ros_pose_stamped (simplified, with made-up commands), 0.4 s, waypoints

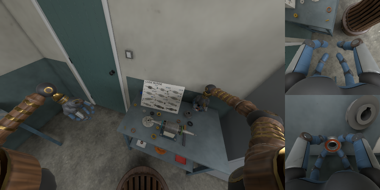R 728 -596 48, 0 0 -100, 91 42 0, 55, tips 0 -37 178, 38 0 178, 0 37 178, -37 0 178. L 495 398 284, 0 -43 -91, -81 -53 25, 48, tips 0 33 179, 33 0 179, 0 -34 179, -33 0 179. Base. Head 0 46. Camera 117 0 894, 69 0 -72, 0 -100 0
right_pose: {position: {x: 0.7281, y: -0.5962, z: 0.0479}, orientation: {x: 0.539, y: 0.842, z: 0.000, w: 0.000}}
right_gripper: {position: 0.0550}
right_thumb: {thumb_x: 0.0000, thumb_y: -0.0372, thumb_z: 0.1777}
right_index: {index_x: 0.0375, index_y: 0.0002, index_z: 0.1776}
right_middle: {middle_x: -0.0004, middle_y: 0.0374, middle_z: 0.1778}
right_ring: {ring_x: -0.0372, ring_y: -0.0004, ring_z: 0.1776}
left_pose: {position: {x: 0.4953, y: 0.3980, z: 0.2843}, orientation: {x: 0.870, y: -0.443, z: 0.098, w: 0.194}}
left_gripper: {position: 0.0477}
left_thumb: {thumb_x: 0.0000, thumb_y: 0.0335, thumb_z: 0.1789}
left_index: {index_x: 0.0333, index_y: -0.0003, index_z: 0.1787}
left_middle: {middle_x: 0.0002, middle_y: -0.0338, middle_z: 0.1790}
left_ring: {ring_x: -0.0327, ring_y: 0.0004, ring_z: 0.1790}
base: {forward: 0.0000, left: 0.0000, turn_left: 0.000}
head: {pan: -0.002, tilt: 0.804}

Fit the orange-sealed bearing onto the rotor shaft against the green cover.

right_pose: {position: {x: 0.6859, y: -0.4727, z: 0.1107}, orientation: {x: 0.545, y: 0.807, z: 0.189, w: -0.130}}
right_gripper: {position: 0.0406}
right_thumb: {thumb_x: 0.0000, thumb_y: -0.0240, thumb_z: 0.1717}
right_index: {index_x: 0.0178, index_y: 0.0001, index_z: 0.1686}
right_middle: {middle_x: -0.0001, middle_y: 0.0167, middle_z: 0.1689}
right_ring: {ring_x: -0.0174, ring_y: 0.0001, ring_z: 0.1686}
left_pose: {position: {x: 0.4950, y: 0.3980, z: 0.2844}, orientation: {x: 0.870, y: -0.443, z: 0.099, w: 0.194}}
left_gripper: {position: 0.0474}
left_thumb: {thumb_x: 0.0000, thumb_y: 0.0332, thumb_z: 0.1793}
left_index: {index_x: 0.0328, index_y: -0.0003, index_z: 0.1791}
left_middle: {middle_x: 0.0002, middle_y: -0.0337, middle_z: 0.1790}
left_ring: {ring_x: -0.0331, ring_y: 0.0004, ring_z: 0.1792}
base: {forward: 0.0001, left: 0.0000, turn_left: 0.000}
head: {pan: -0.004, tilt: 0.807}
